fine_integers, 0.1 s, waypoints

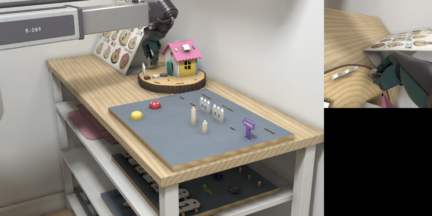R 740 233 61, 12 -3 -99, -17 98 -5, 0, tips 15 39 121, 23 54 121, 7 53 122, -8 29 64, -17 31 56. Base. Camera 16 -1266 505, 42 83 -36, 89 -46 -3
74020,23257,6062,-2685,30133,-560,0,1489,3912,12114,2333,5427,12094,667,5333,12212,-810,2886,6389,-1712,3144,5641,0,0,0

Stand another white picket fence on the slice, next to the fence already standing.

74059,23281,5743,-2678,30136,-562,0,1701,5409,11514,2131,4693,11819,577,4565,11835,-771,2824,6330,-1645,3145,5727,5,19,0
